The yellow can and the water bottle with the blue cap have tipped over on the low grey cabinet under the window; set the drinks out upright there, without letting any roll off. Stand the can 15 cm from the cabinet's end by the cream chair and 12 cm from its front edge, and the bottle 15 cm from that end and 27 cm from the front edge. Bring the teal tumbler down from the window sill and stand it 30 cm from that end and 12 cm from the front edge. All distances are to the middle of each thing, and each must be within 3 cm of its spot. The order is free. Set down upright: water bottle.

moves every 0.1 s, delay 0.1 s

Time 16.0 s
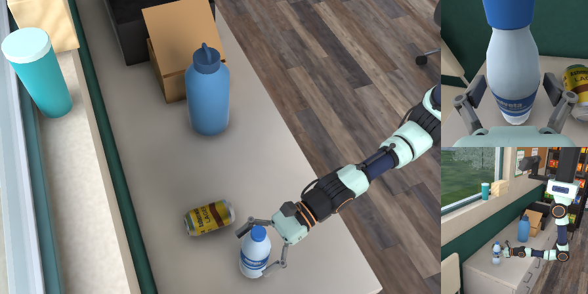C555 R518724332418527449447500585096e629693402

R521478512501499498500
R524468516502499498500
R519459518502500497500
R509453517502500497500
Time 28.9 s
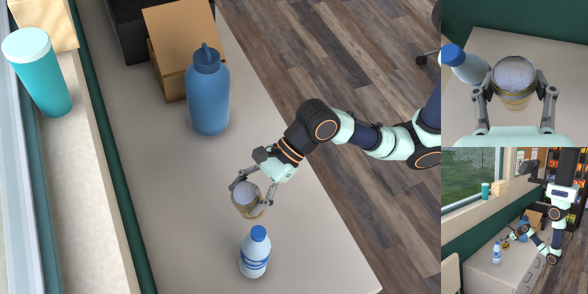C555 R519704356434561456444500583063e627700392

R550490485491498513500
R551501484491497511500
R550513484493497509500
R547522486495496506500
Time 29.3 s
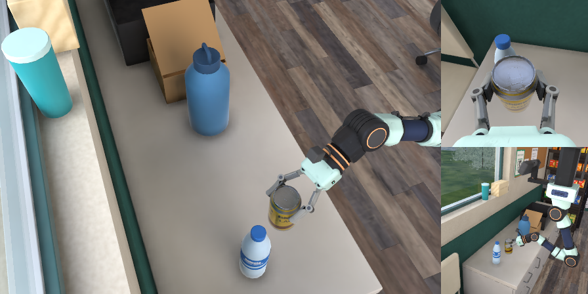C555 R540704349427544448442500581063e654688406

R537528490498496503500
R528530491499496500500
R518525493
R509518496500498500500
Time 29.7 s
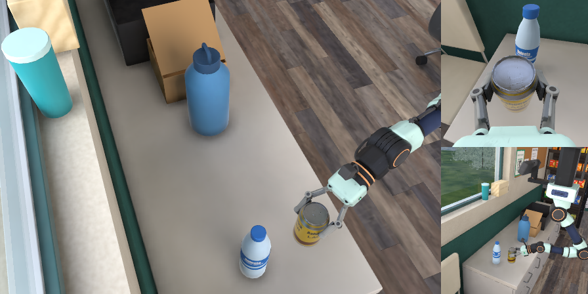C555 R553715346428540443438500579063e655680424

R504511498
hold
hold
hold
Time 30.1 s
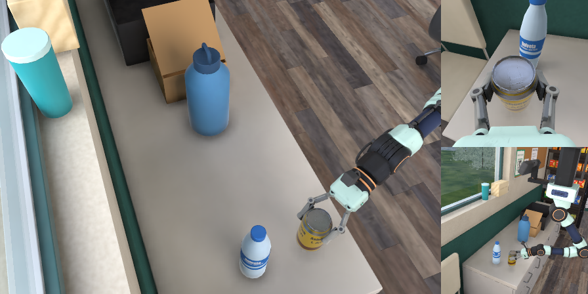C555 R554718345429540443437500578063e654680425

R499504500
R499511500500500499500
R500516500
R500517500
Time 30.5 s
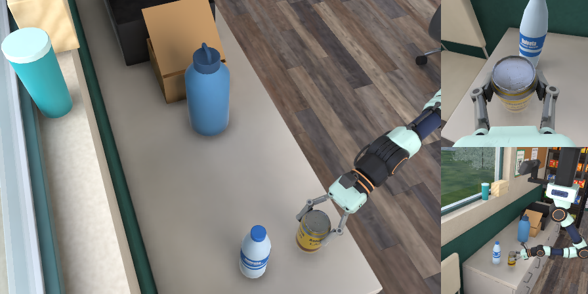C555 R553722345429541443437500578063e654681424

R500515500
R500512500
R500507500
R500505501
